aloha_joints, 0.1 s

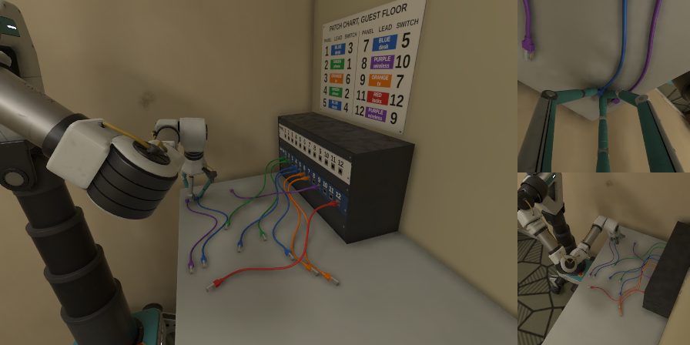R joints 48 21 -88 111 57 -69 -104, 354 155 833, -14 38 -91, -97 -22 6, 6, tips 0 -21 199, 3 2 199, -5 1 200. Torso joints 481. Base. Camera 395 -685 1262, 22 89 -40, 96 -27 -6
[0.833, 0.361, -1.538, 1.937, 0.993, -1.210, -1.821, 0.04, 0.000, -0.021, 0.199, 0.003, 0.002, 0.199, -0.005, 0.001, 0.200, 0.481, 0.000, 0.000, 0.000]

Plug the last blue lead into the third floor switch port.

[0.835, 0.361, -1.537, 1.939, 0.995, -1.213, -1.819, 0.09, 0.000, -0.009, 0.196, -0.016, -0.008, 0.190, 0.015, -0.009, 0.191, 0.481, 0.000, 0.000, 0.000]
